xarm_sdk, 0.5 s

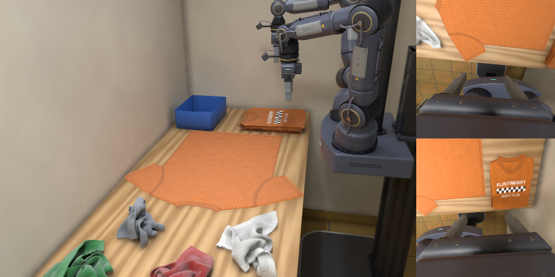R 391 -278 409, 0 -1 -100, 0 -100 1, 87. L 308 118 363, -3 0 -100, 0 -100 0, 87. Base. Camera 229 1500 809, 26 -87 -41, -96 -26 -5
right.set_servo_cartesian([391.3, -277.8, 409.4, 179.7, 0.2, 0.1])
right.set_gripper_position(672)
left.set_servo_cartesian([307.7, 117.9, 362.9, 179.9, 2.0, 0.0])
left.set_gripper_position(672)
base.move(0.0, 0.0, 0.0)

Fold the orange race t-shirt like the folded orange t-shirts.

right.set_servo_cartesian([382.3, -264.6, 299.8, 179.9, 0.1, -0.3])
right.set_gripper_position(559)
left.set_servo_cartesian([305.7, 175.3, 265.4, 179.8, 3.4, -0.5])
left.set_gripper_position(559)
base.move(-0.1, 0.0, 0.0)
